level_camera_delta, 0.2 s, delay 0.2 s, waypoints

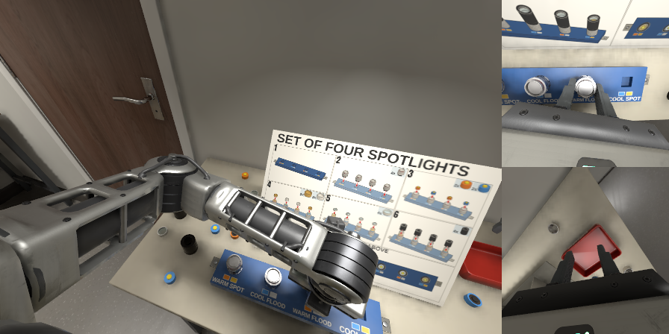R 587 413 230, 0 100 1, 67 1 -74, 44. L 131 451 134, 11 98 17, 85 0 -53, 35. Base. Camera 506, 0 67 74, 100 0 0

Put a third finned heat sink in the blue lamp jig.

R500500500500500500500 L500502498500497499492 B500500501
